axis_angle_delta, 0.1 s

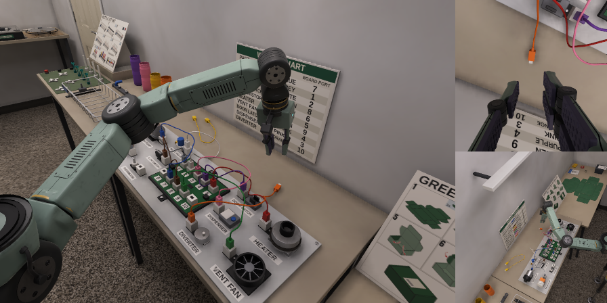R 853 -42 1037, 25 -1 -97, -38 92 -11, 30. Base. Camera 322 -409 1450, 56 61 -57, 75 -66 3

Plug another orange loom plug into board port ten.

position: 1.0 -0.5 -4.2; rotation: 0.57 -0.72 -0.39 8.9
base: 0.0 0.0 0.0
